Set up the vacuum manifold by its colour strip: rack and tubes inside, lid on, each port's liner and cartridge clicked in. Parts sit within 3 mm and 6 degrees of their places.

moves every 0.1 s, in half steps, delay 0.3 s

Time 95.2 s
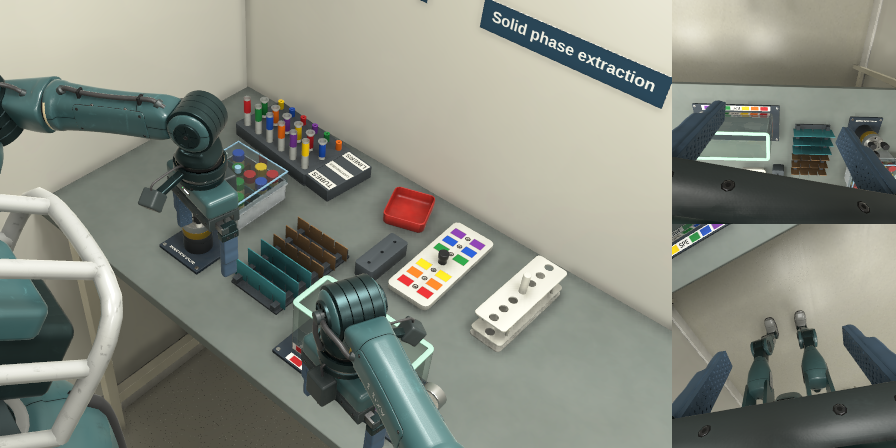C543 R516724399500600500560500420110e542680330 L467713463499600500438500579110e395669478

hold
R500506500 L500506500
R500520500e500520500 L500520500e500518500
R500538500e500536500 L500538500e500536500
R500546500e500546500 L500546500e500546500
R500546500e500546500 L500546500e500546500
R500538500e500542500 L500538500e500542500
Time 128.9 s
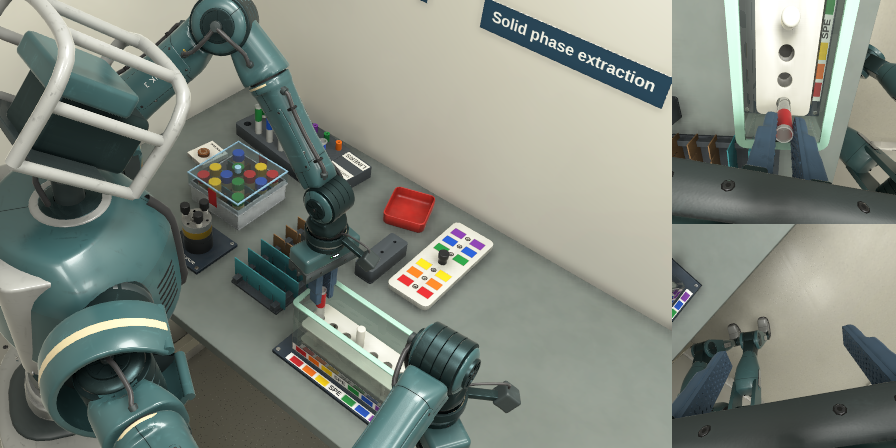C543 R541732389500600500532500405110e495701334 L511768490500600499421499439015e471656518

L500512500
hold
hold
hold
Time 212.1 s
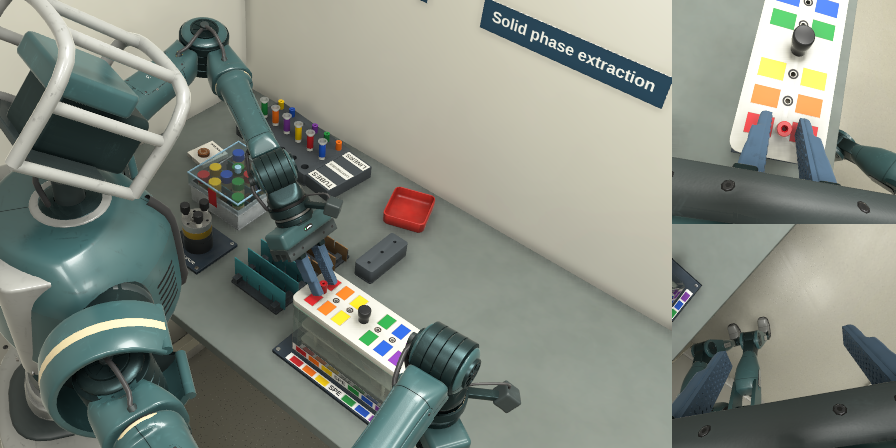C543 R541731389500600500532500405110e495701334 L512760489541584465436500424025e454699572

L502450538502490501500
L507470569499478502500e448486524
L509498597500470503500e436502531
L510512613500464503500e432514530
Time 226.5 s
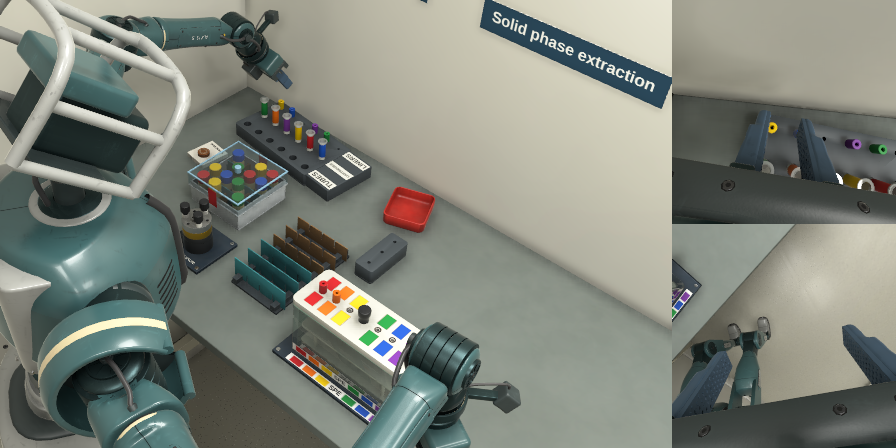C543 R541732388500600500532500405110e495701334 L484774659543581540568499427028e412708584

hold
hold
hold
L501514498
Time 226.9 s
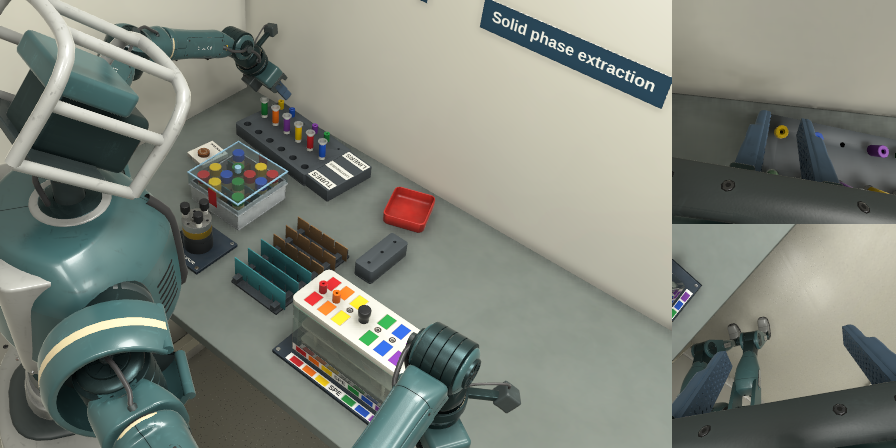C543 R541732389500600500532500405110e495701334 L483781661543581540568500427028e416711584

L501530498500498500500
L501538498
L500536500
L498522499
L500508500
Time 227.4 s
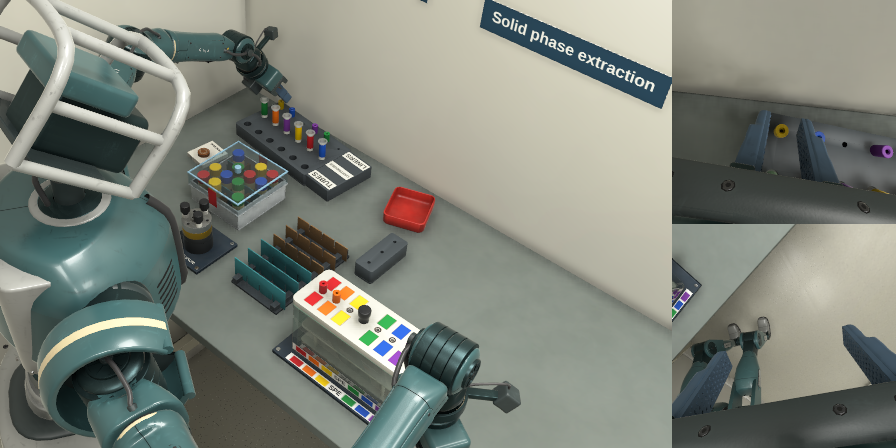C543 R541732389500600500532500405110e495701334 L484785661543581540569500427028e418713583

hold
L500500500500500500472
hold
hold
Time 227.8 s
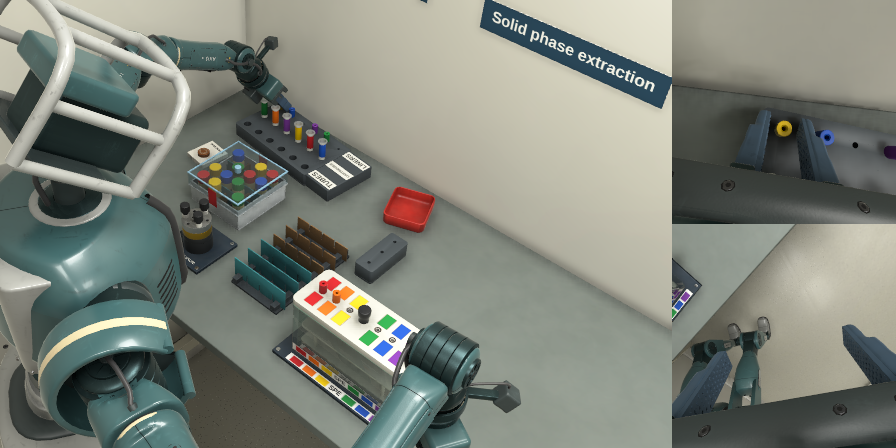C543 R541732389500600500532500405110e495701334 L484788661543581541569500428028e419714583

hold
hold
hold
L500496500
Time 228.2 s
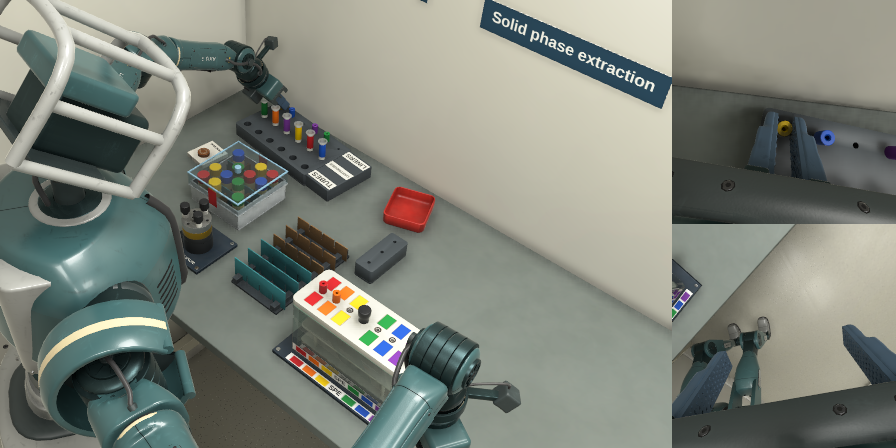C543 R541732389500600500532500405110e495701334 L484788661543581541569500428013e419714583

L500482500
L500462500
L500432500
L502406494
L506398475
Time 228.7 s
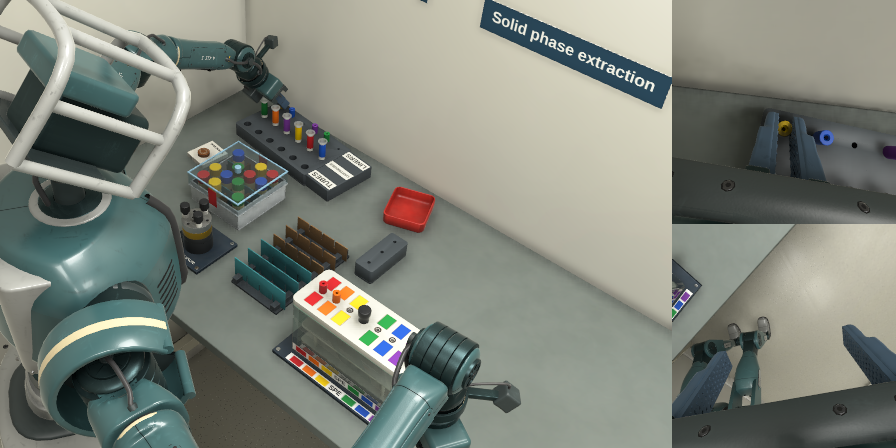C543 R541732389500600500532500405110e495701334 L484787661543581541569500428013e418713583

L512406452502504501500
L517438436502514501500
L521464422500526500500
L525484407498532499500
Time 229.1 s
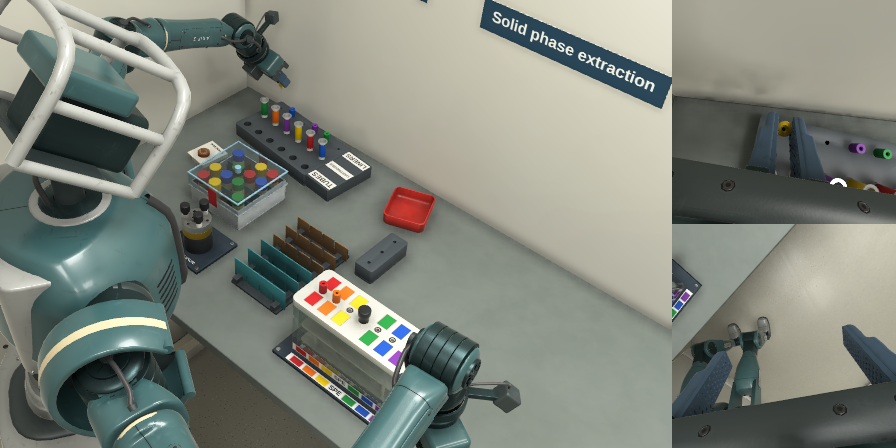C543 R541732389500600500532500405110e495701334 L484770658543581540569500428013e410706584

L528490395500530500500
L531492387500528500500
L531492384500528500500
L529494388500528500500
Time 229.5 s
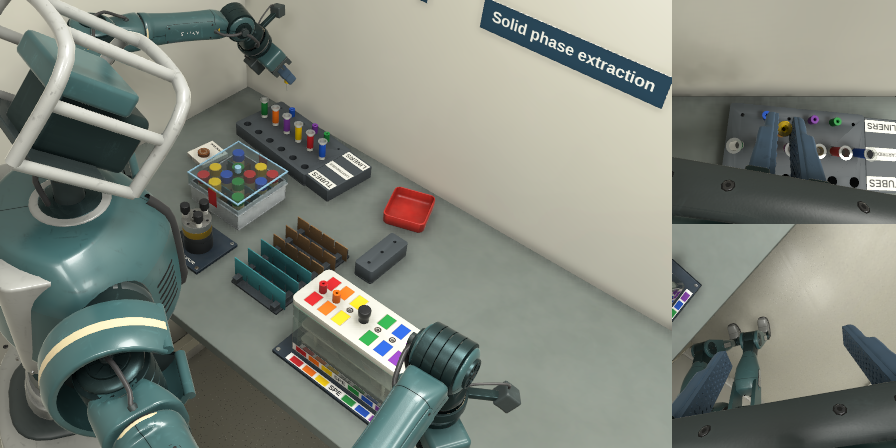C543 R541732389500600500532500405110e495701334 L489761642548581534557500418013e400705583

L527494387499528502500
L528494385497528500500
L528494385498528499500
L530494386500528500500
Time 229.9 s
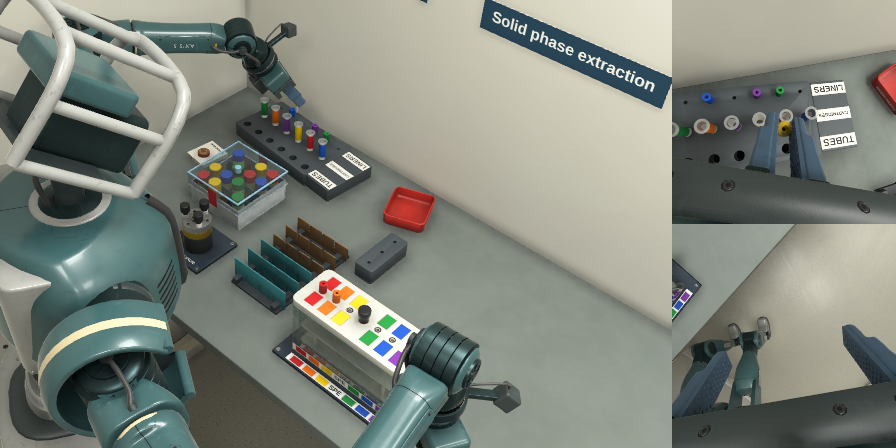C543 R541732389500600500532500405110e495701334 L496759616555581523537501407013e395706582

L530494386500528500500
L529494388499528502500
Re499500502 L527494387499528502500e533486506
L528494385500528500500e539482504
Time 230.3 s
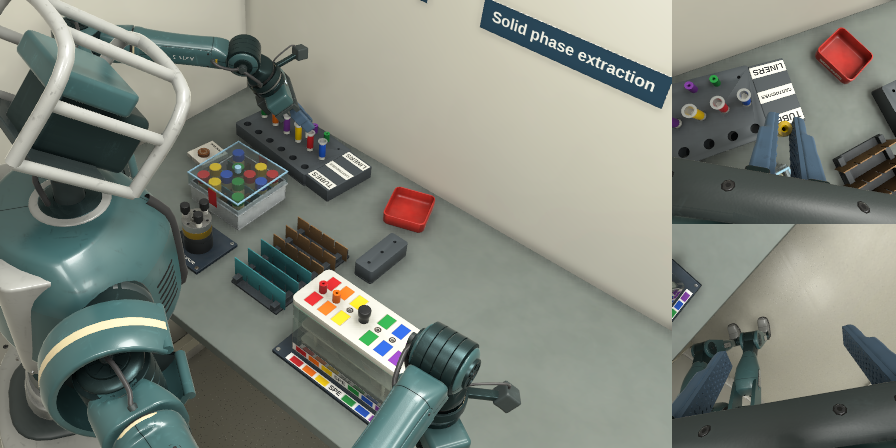C543 R541731389500600500532500405110e495701334 L503757592558581511518501402013e397706582

L528492385498526499500e544480504
L527494384498528499500
L528492385500528500500
L527494387500528500500
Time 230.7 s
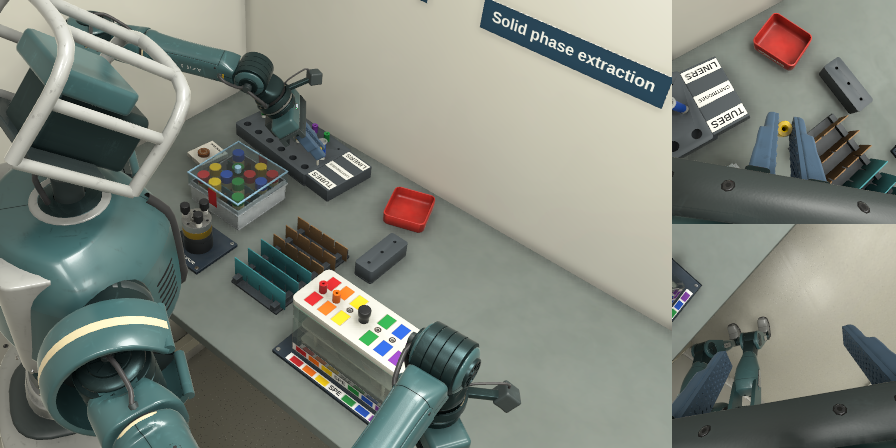C543 R541731389500600500532500405110e495701334 L508756571559581501500501400013e402704583

L525492385500528500500
L525492385498528499500e576474490
L526494388497526500500
L526492388499526502500
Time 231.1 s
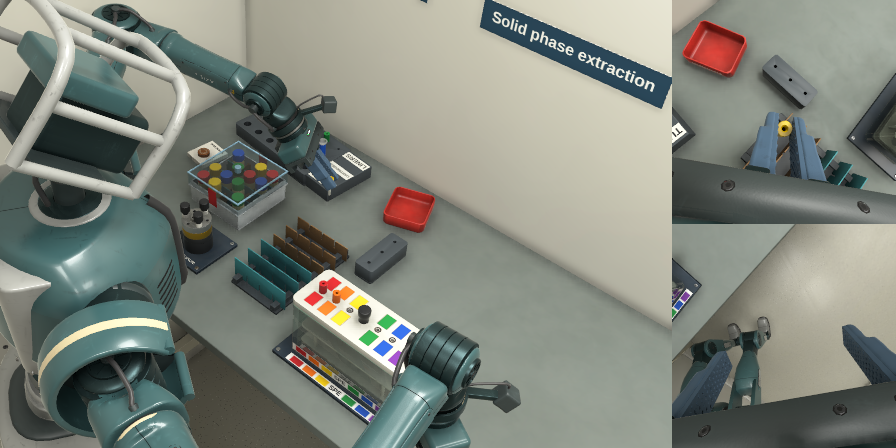C543 R541731389500600500532500405110e495702334 L514755547558581489480501402013e415700584

L524492387500528500500
L525492385500528500500
L523494389498528499500e585484460
L524492391498530499500e580484457
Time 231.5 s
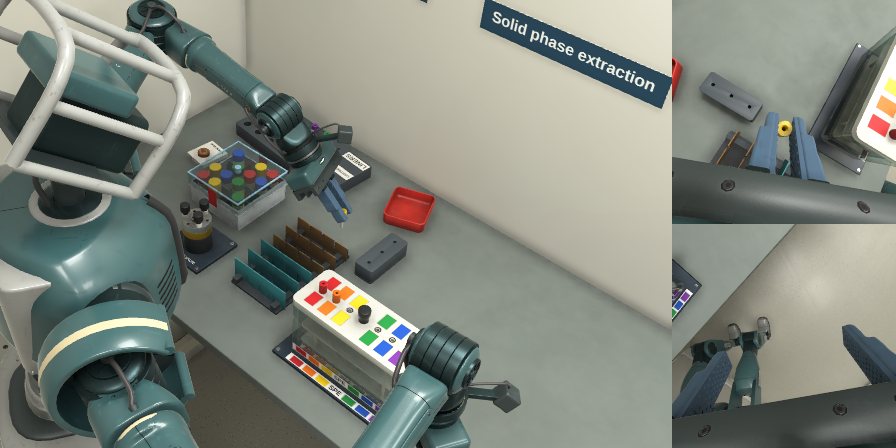C543 R541732389500600500532500405110e495702334 L521753520553581476459500409013e437695579

L519494398498528499500e573492456
L504502405500520500500e565496458
L490508411500512500500e555494458
Re497498498 L479510433
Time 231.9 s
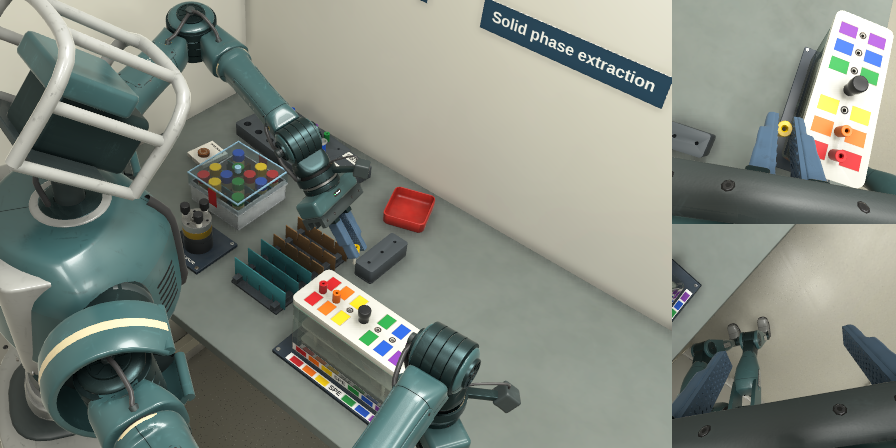C543 R541732389500600500532500405110e495702335 L526752499548581467443500418013e451692573

L479510458498502499500
L487506481
hold
hold
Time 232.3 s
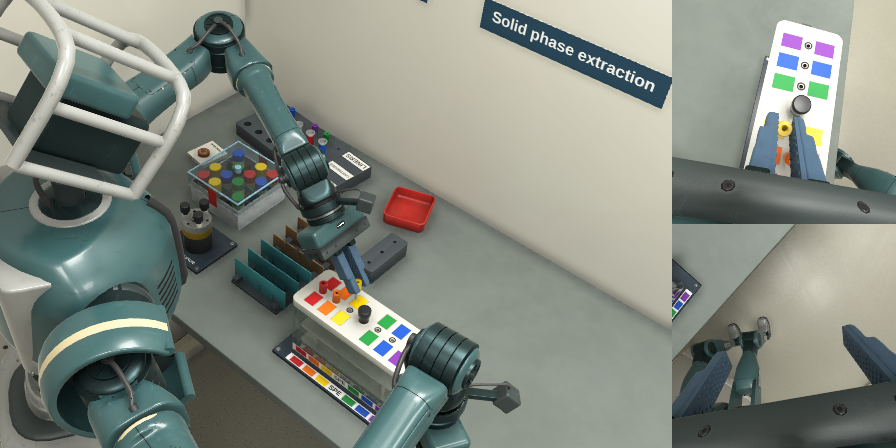C543 R541732388500600500532500405110e495701334 L525753481544581462435500424013e462691564

hold
L502508501502500501500
L502518501503500502500
L500526500
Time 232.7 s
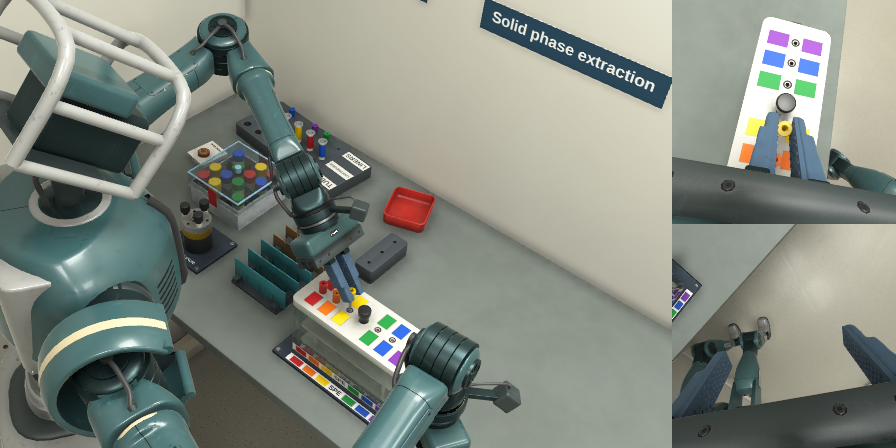C543 R541732389500600500532500405110e495701334 L523754479545581461435500424013e464692564

L500526500
L502528501
L500526500
L500526500
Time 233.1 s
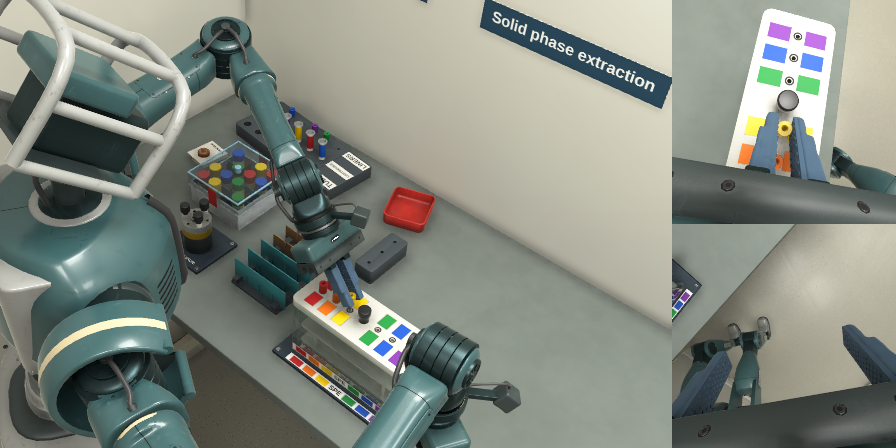C543 R541732388500600500532500405110e495701334 L523758479544582462435500424013e465694563

L500524500
L500526500
hold
hold
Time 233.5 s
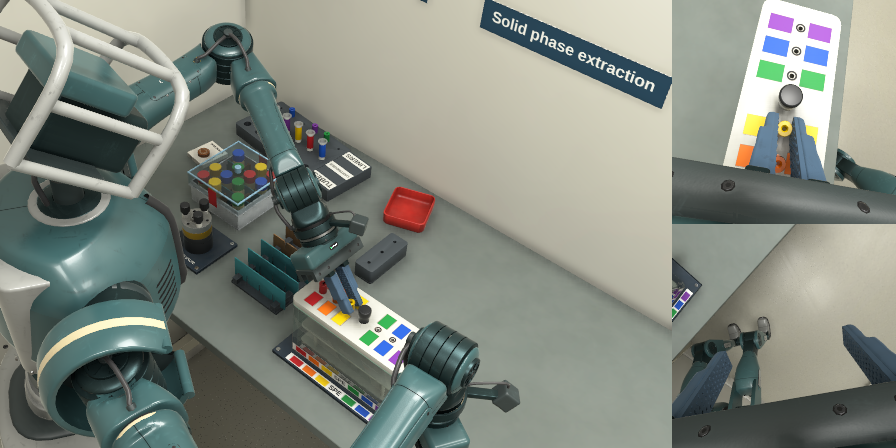C543 R541731389500600500532500405110e495701334 L523761479545581462435501424013e465696563

hold
L502512501
L500502500
L500500500
L500500500502500501512
hold
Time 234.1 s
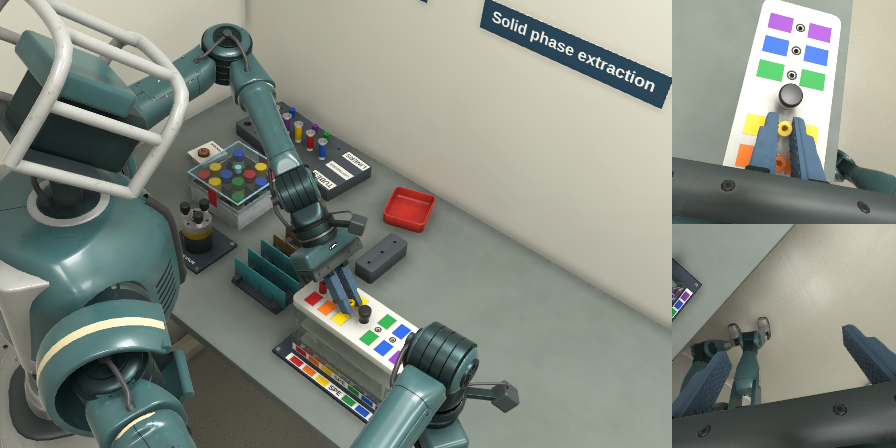C543 R541732388500600500532500405110e495701334 L523761479545581462435500424013e465696563

hold
hold
L500496500
L502484501
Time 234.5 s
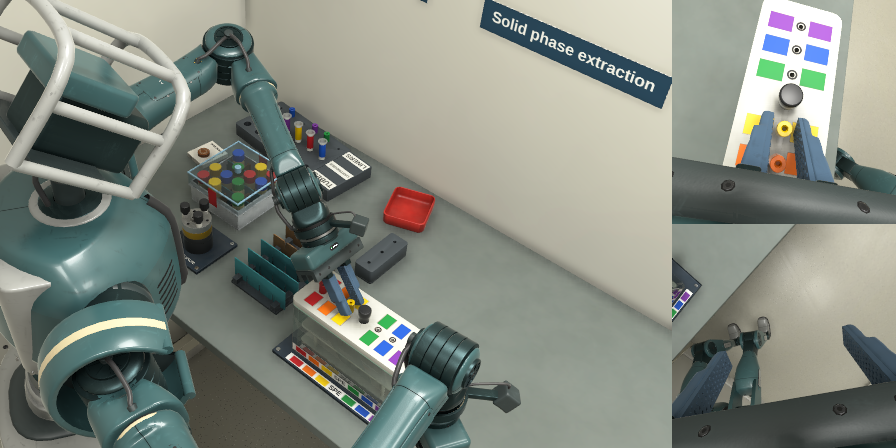C543 R541731389500600500532500405110e495701334 L523761479544582462435500424024e465696563

L500468503500500500503e493474500
L499452522500496500500
L496448544500490500500
L495468575500484500500
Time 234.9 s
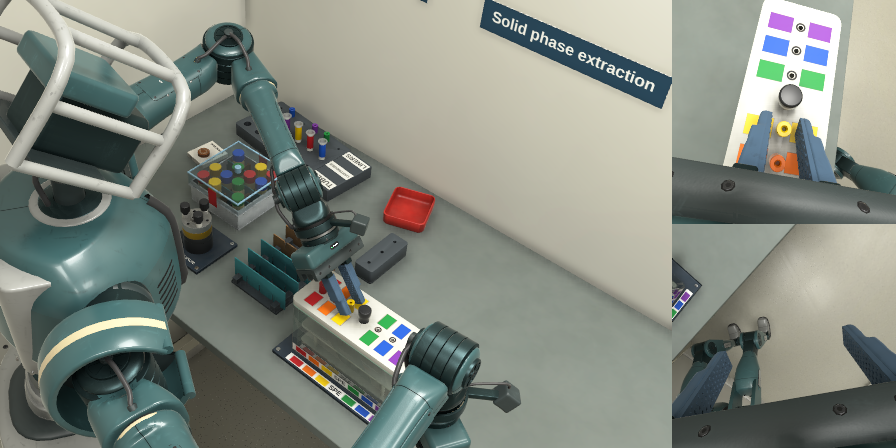C543 R541732389500600500532500405110e495701334 L523759479544582463435500424025e465694563

L495496600500480500500
L495512614500478503500e425514550
L496514615500478503500e425512543
L495512614502476501500e424512537
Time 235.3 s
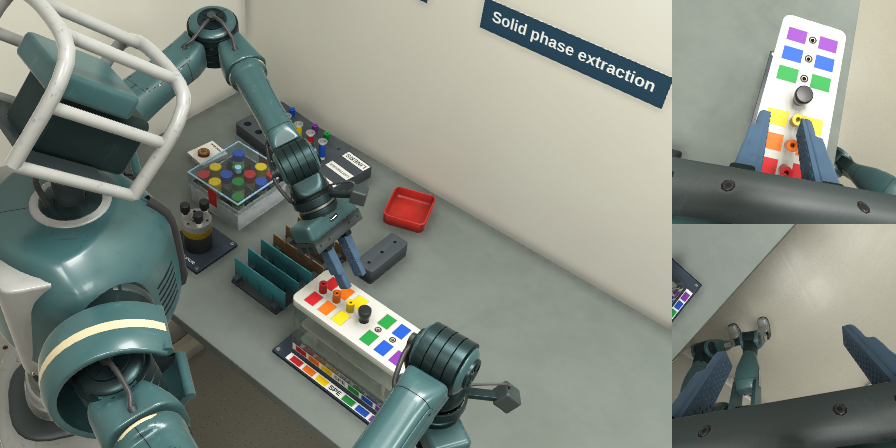C543 R541731388500600500532500405110e495701334 L523751488546582465440500420028e457690568

L495512614500476500500e422516533
L495512614500476500500e427518526
L495512617502476501500e430518522
L493512616502476501500e438514515
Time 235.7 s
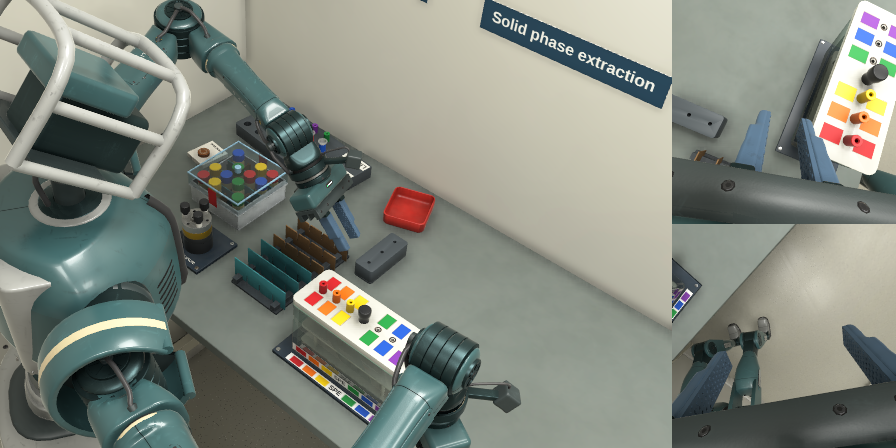C543 R541732389500600500532500405110e495701334 L521753515551582475456500410028e437694579

L495512614502478501500
L493510616502476501500
L492512615500476503500
L493512613500476500500
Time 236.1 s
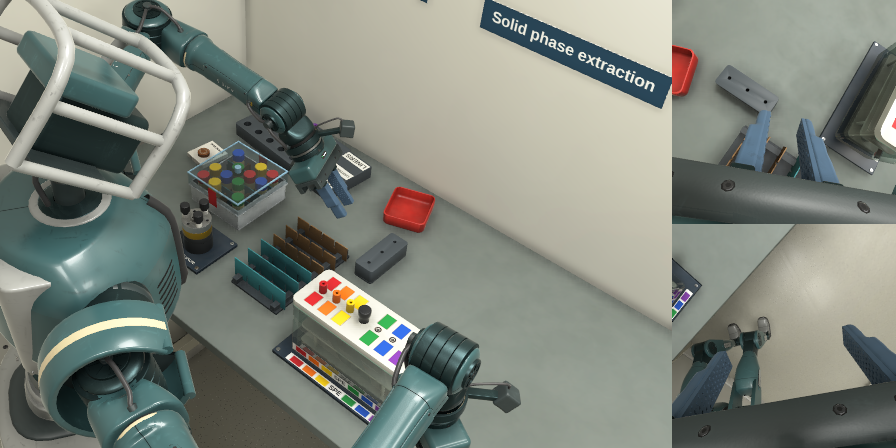C543 R541732389500600500532500405110e495701334 L519756539554582484472500404028e423698583

L495512614500476500500
L493512616502476501500
L493510616502476501500
L493512613500478500500e488500499
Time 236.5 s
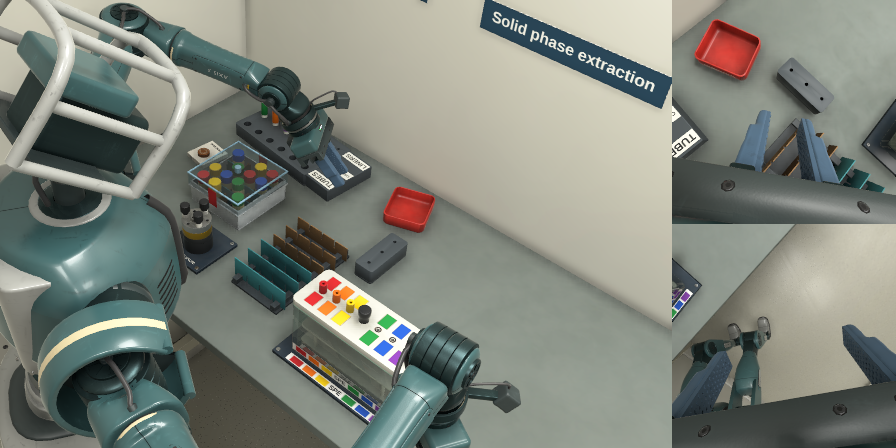C543 R541732389500600500532500405110e495701334 L517758560555583492486499401028e416700584

L492512615500478500500
L492510615502476501500
L492512615502476501500
L493512616500476500500
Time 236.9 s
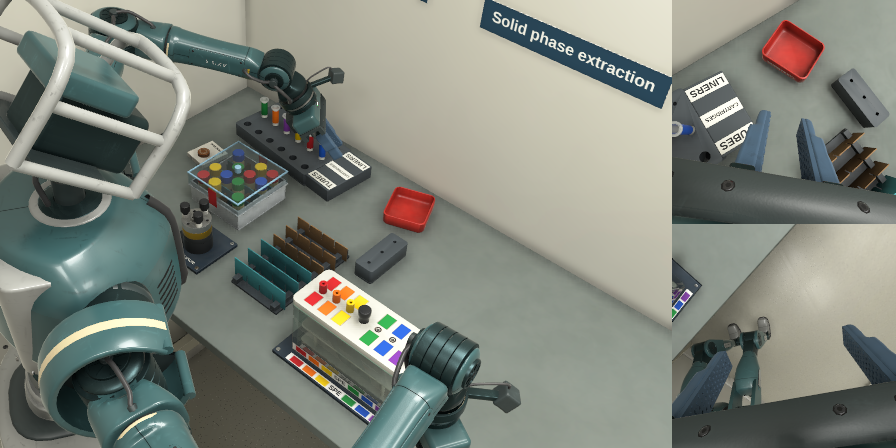C543 R541732389500600500532500405110e495701334 L515761584555583501503499400028e411702584

L493514610500476500500
L492520600502474501500
L493532586500476503500
L496556568499484502500
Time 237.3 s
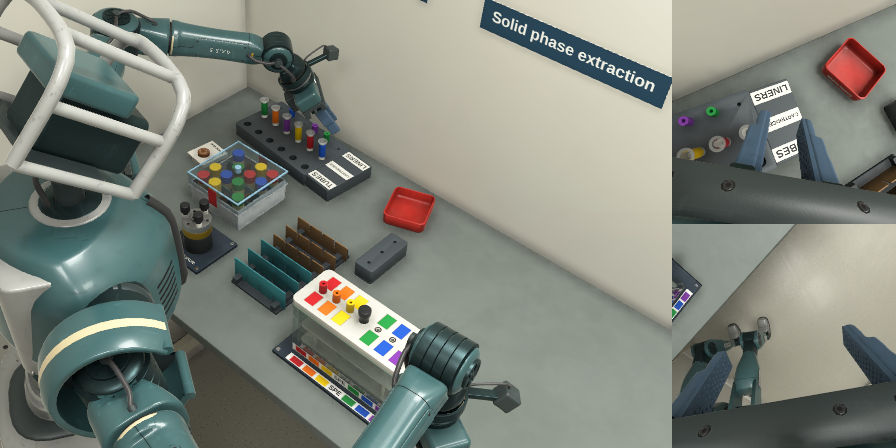C543 R541732389500600500532500405110e495701334 L513763612554583512522499403028e414703584

L497574552
L498570530e530520497
L499550512
L500524500
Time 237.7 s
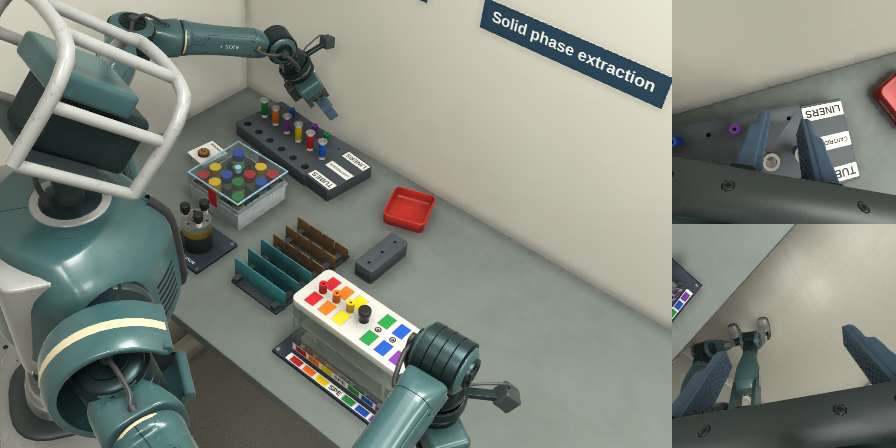C543 R541732388500600500532500405110e495701334 L512770627551584519535499406028e419705584

hold
L500500500
hold
L500502500
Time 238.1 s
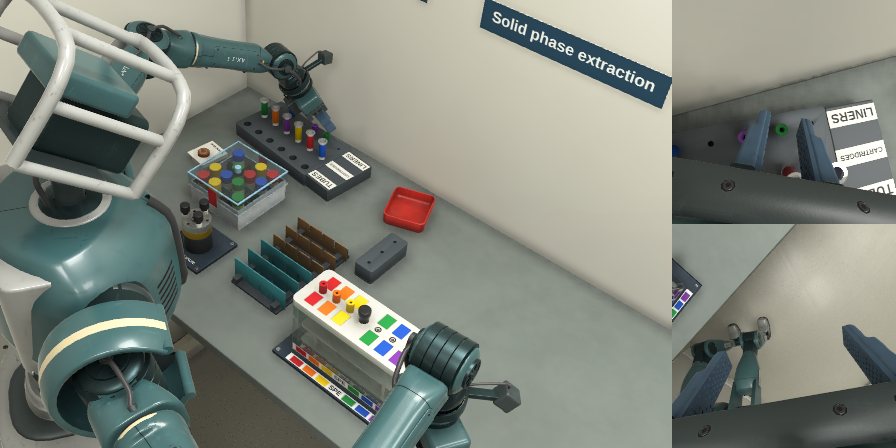C543 R541732389500600500532500405110e495701334 L511781631551584519536500407028e424709583

L503514500
L506528499
L503536500
L500534500
L500522500
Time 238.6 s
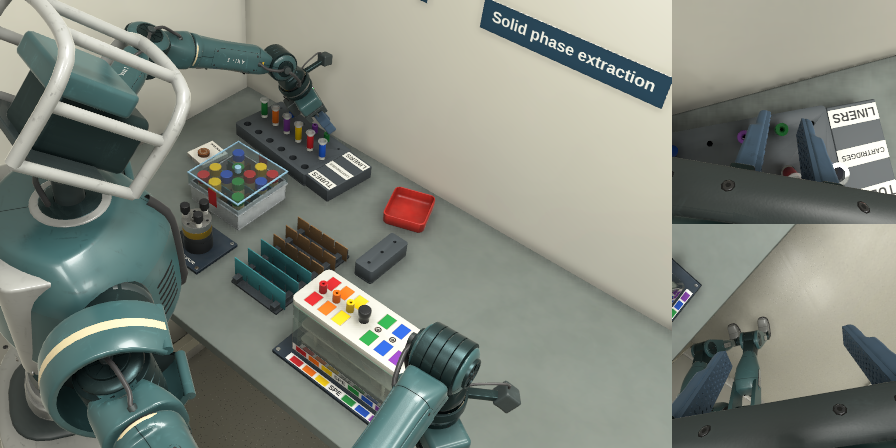C543 R541732388500600500532500405110e495701334 L511783631551584519536500407028e425710583

hold
hold
L500498500500500500472
hold
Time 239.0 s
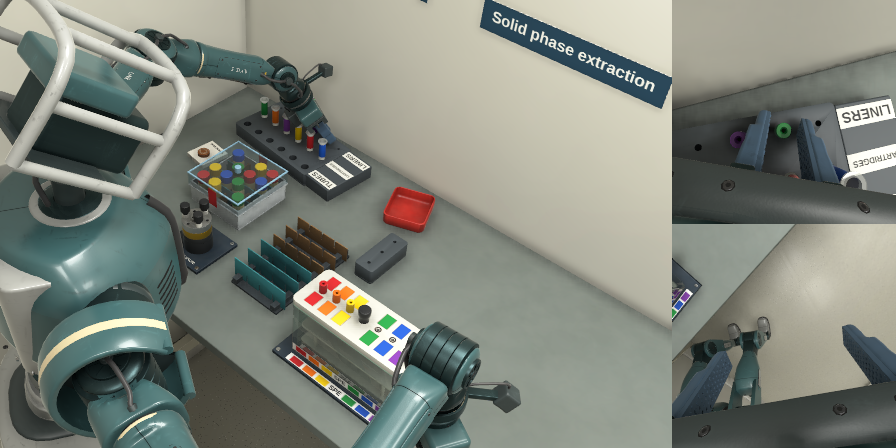C543 R541732389500600500532500405110e495701334 L512788631551584519536500407028e427712582

hold
hold
hold
hold
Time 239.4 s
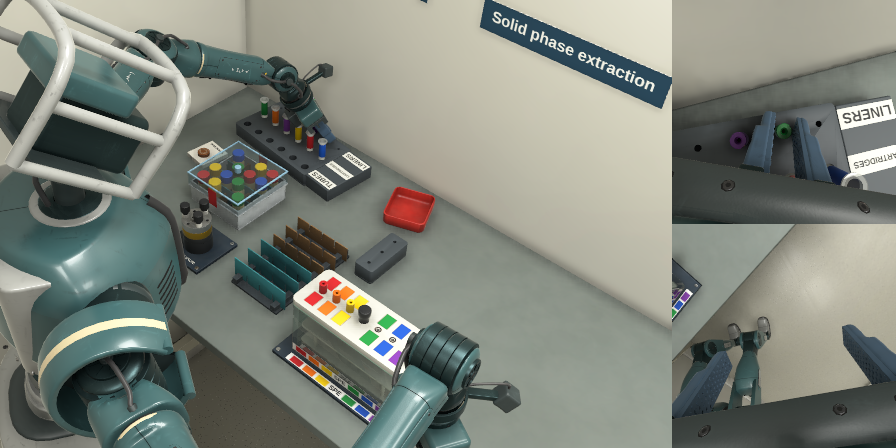C543 R541732389500600500532500405110e495701334 L512788631551584519536500407014e427712582

L500498500
L500484500
L500462500
L498430499
L500406493
L504400473
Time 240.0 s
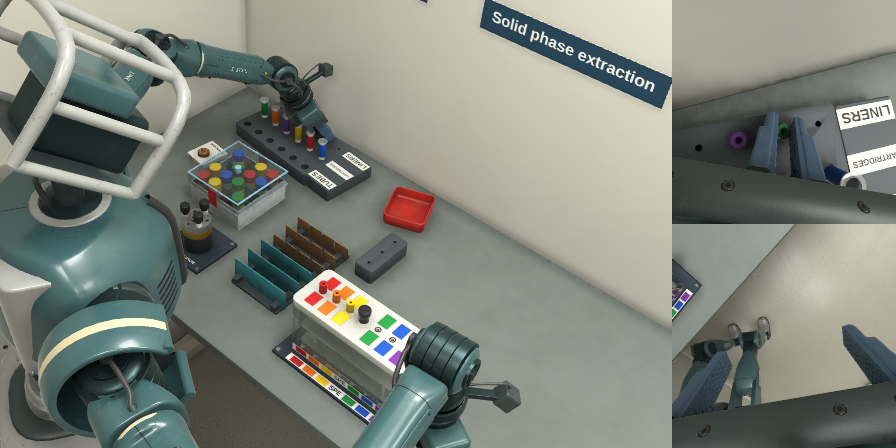C543 R541732389500600500532500405110e495701334 L512787631551584519536500407013e426712583

L510410448500502500500
L514438426500514500500
L517466411500526500500e478484499
L519484398500528500500e486488500
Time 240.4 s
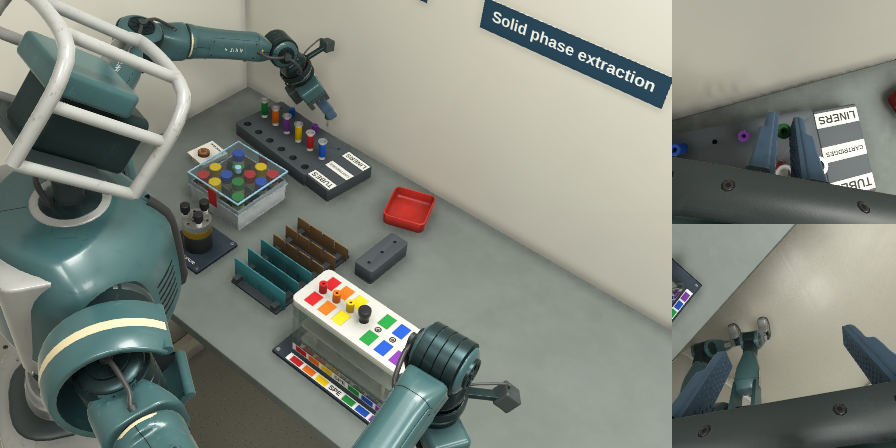C543 R541732389500600500532500405110e495701334 L512767627551584519536500407013e419703584

L520490389500524500500e493492500
L519492384500524500500e500496500
L520492386500524500500e506492499
L520492386500522500500
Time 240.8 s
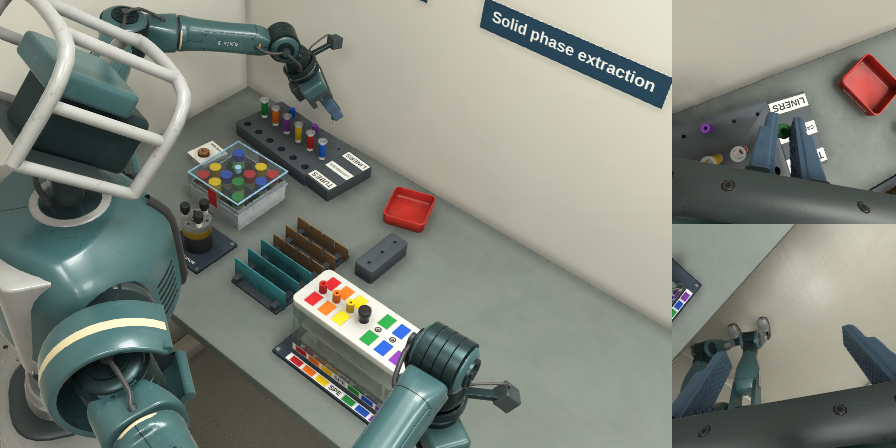C543 R541732389500600500532500405110e495701334 L516761611553584512522500403013e416701584

L521492385500522500500
L521492385498524499500
L519492384497524500500
L518492385499524502500
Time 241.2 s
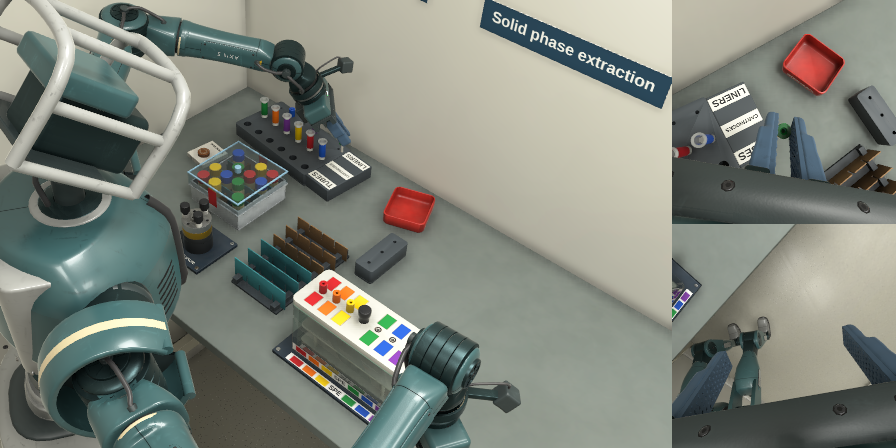C543 R541732389500600500532500405110e495701334 L520759587554584504506501400013e417700583

L519492384500522500500e549482490
L518494385500522500500e550480489
L518492385500524500500e555480485
L520490386498524499500
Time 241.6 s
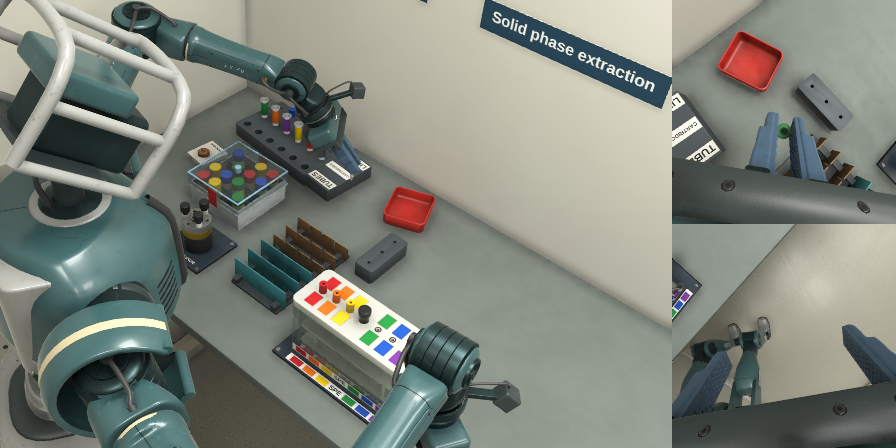C543 R541732389500600500532500405110e495701334 L525757562554584494489500401013e423698583

L520490386498522499500
L518492385500522500500
L517492387500522500500e572484465
L518492385500524500500e568480463
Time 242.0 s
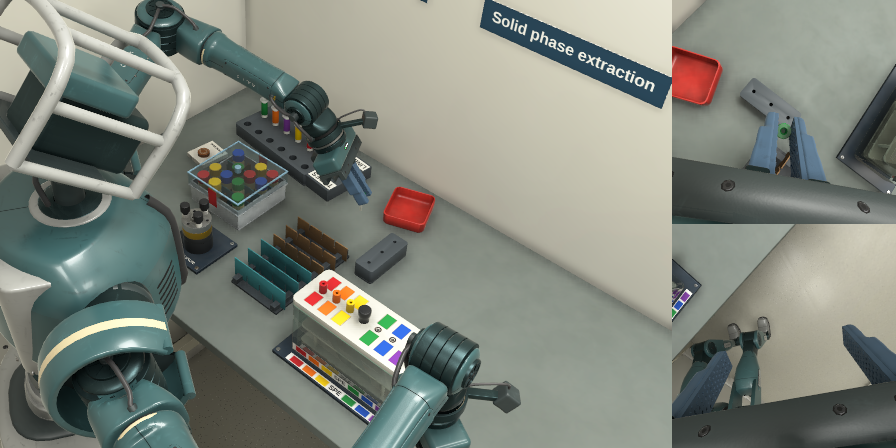C543 R541732389500600500532500405110e495701334 L530755535552584484470500404013e439694579

L518492385498524499500
L518492385497522500500
L517492384499522502500
L516492388500524500500
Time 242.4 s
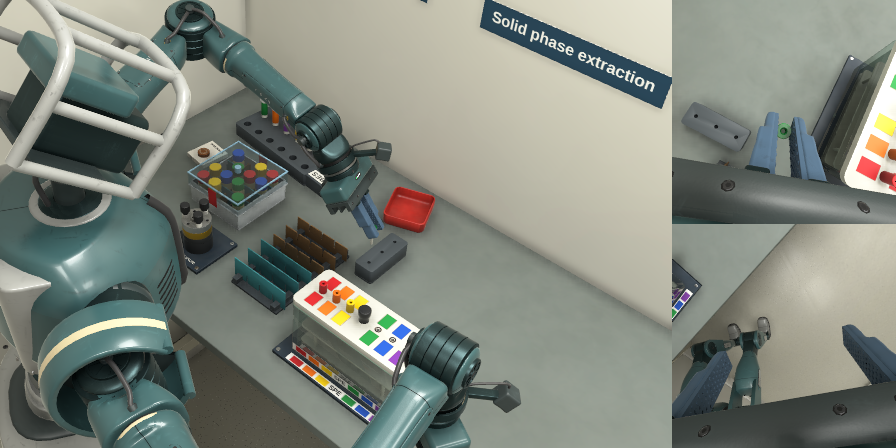C543 R541731389500600500532500405110e495701334 L534754514549584477457501410013e450691573

L511492395500524500500e558494443
L499500401498520499500e548492446
L486506409498512499500
L479510433
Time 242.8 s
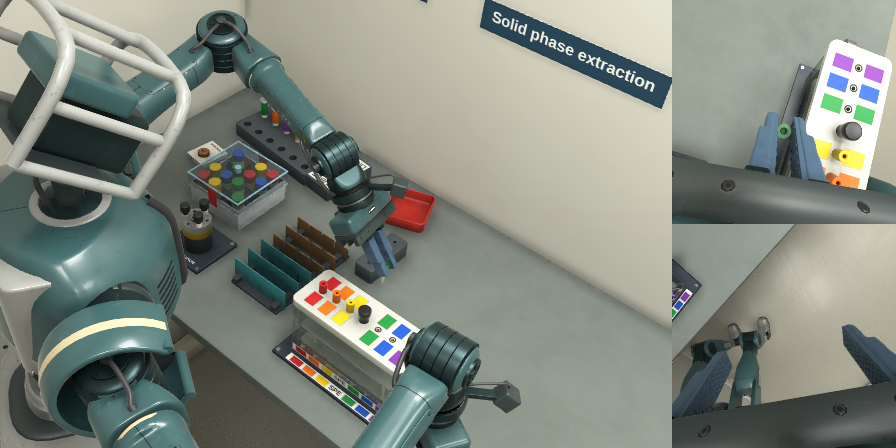C543 R541732389500600500532500405110e495701334 L538752490544584469442500418013e465690562

L479510458
L487508481
hold
hold
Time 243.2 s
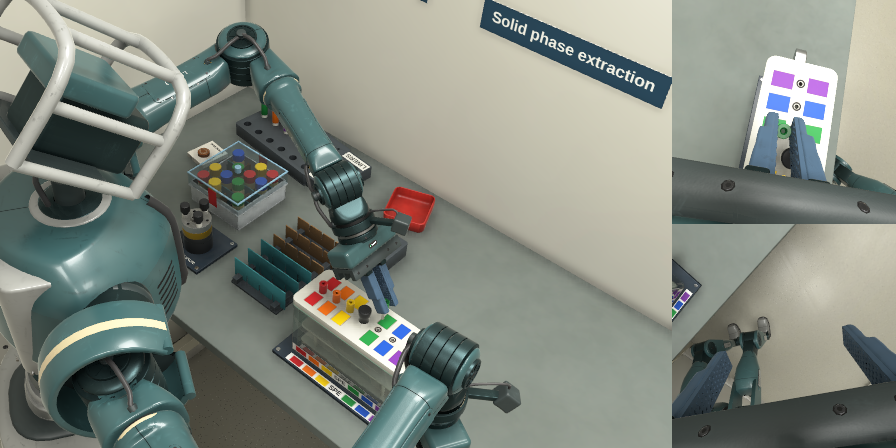C543 R541732388500600500532500405110e495701334 L536753471541584464435500424013e474689552

L499500502
hold
L503508500503500500500
L506516499
L503522500502500501500
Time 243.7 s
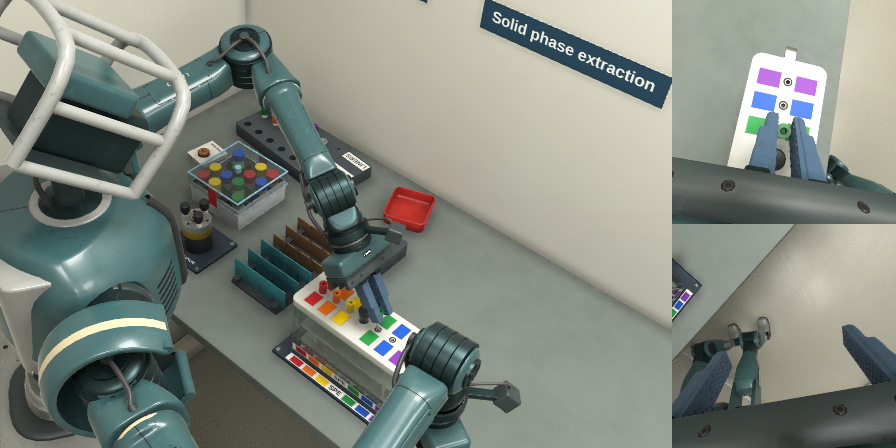C543 R541732389500600500532500405110e495701334 L535754469541584464435500424013e475689551

L500524500
L500526500
L500528500
L500526500
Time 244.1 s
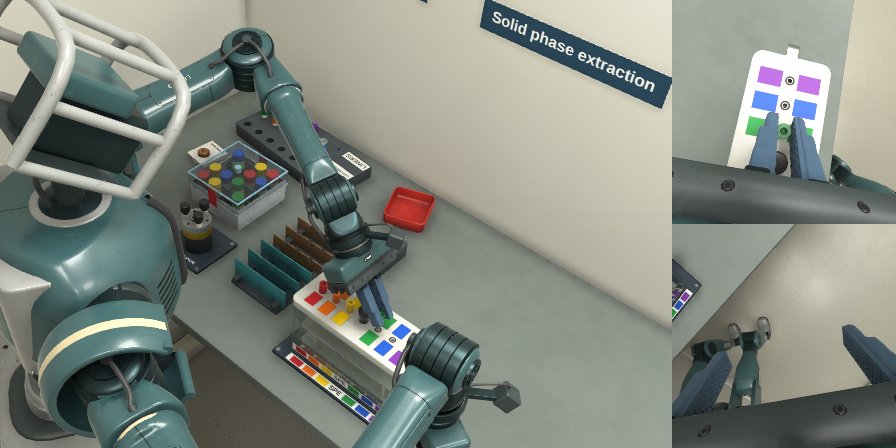C543 R541732388500600500532500405110e495701334 L535757469541584465435501424013e476691550

L500526500
L500528500
hold
hold
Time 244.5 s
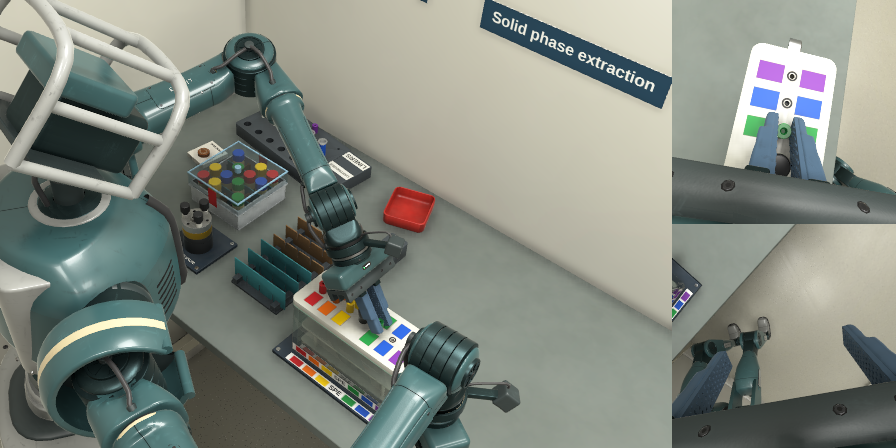C543 R541731389500600500532500405110e495701334 L535760469542584465435501424013e476693550

hold
L500514500
L500504500
L500502500
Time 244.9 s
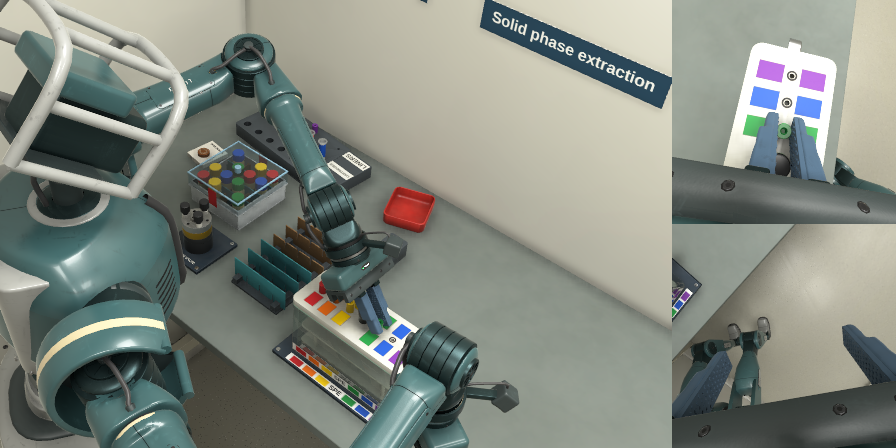C543 R541731389500600500532500405110e495701334 L535760469542583465435501424013e476693550

L500500500502500501512
hold
hold
hold
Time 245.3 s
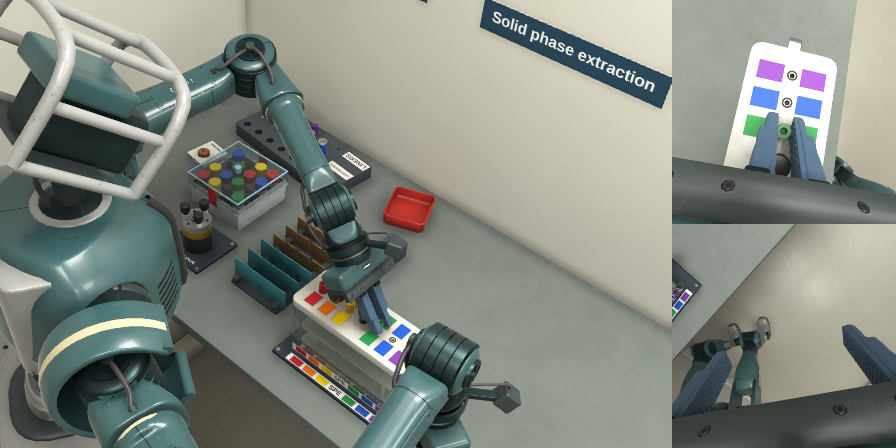C543 R541732388500600500532500405110e495701334 L535760469541584465435501424013e476693550

L500498500
L500484500
L499468504500500500503
L494456525500496500500e480472518
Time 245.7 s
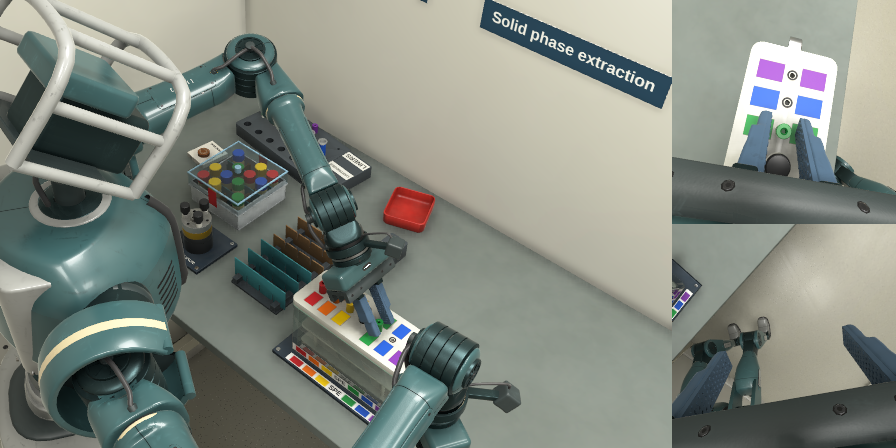C543 R541731389500600500532500405110e495701334 L535761469541584466435501424025e476693550

L488458551500488500500e466468534
L485476580500482500500e451480551
L480498601500478500500e440496563
L479508613500474500500e433506566
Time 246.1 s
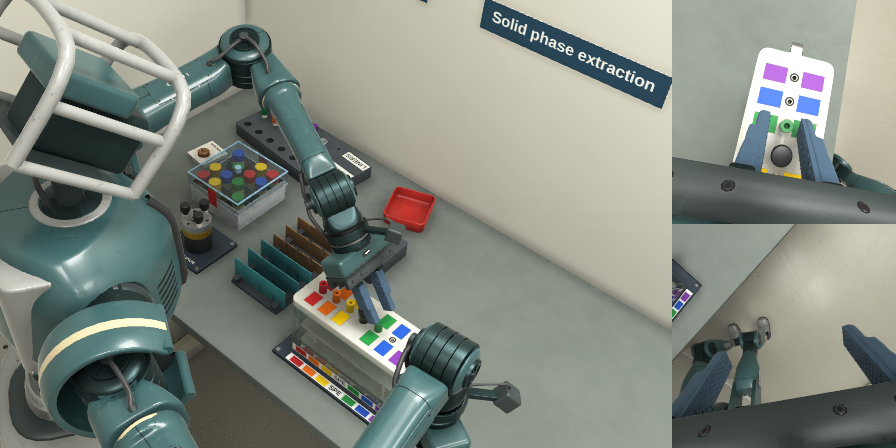C543 R541732388500600500532500405110e495701334 L534754472542584467436501423028e474689551

L477508614500474500500e427506564
L476510613502474501500e424506559
L477510611500474500500e425514550
L479510613500474500500e423518546
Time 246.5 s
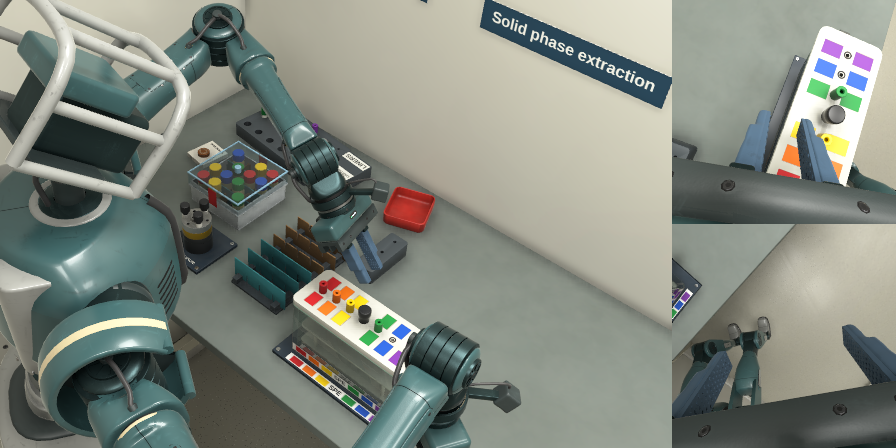C543 R541731389500600500532500405110e495701334 L530752493547584474450501413028e462687564

L479508613500474500500e422518540
L476508613502474501500e421516535
L476510613502474501500e419518531
L476510613500474500500e422518523
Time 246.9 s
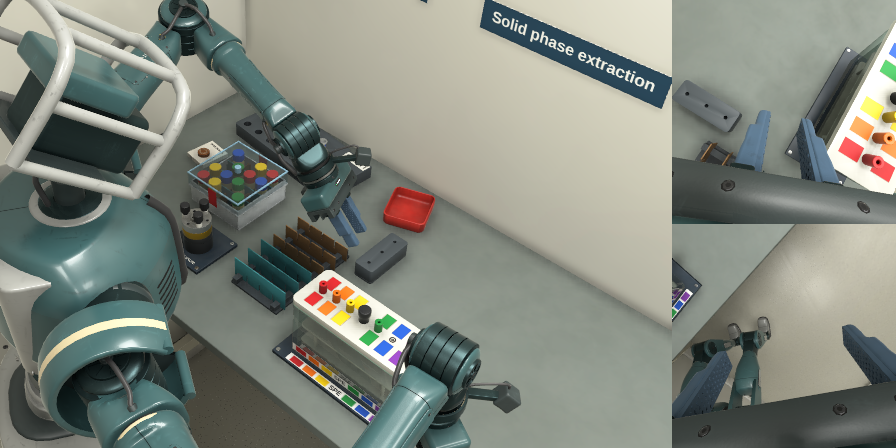C543 R541731389500600500532500405110e495701334 L524754517551584483468500405028e445690575

L476508613500474500500
L477508611500474500500
L475510615502474501500
L475508615502474501500
